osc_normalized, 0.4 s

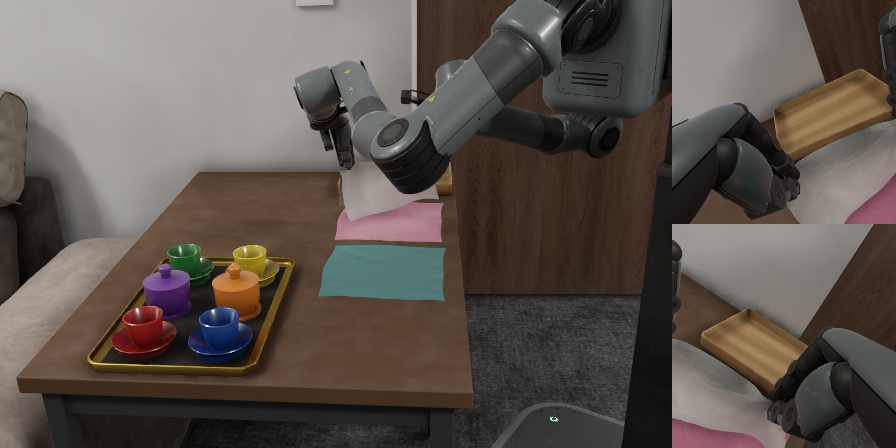R 425 21 119, 23 5 -97, 61 -79 10, 0, tips 17 33 123, 24 48 124, 6 45 122, -14 43 56. L 539 114 119, -9 -21 -97, -61 78 -11, 0, tips 17 -35 122, 23 -46 123, 6 -47 122, -14 -43 56. Base. Camera -338 1290 584, 57 -73 -38, -80 -60 -4

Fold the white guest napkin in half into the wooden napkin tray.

[0.010, -0.042, -0.038, 0.000, 0.000, -0.027, 1.00, 0.000, 0.000, 0.000, 0.000, 0.000, 0.000, 0.000, 0.000, 0.000, 0.000, 0.000, 0.000, 0.017, -0.054, -0.039, 0.000, 0.000, -0.028, 0.99, 0.000, 0.000, 0.000, 0.000, 0.000, 0.000, 0.000, 0.000, 0.000, 0.000, 0.000, 0.000, 0.000, 0.000, 0.000]
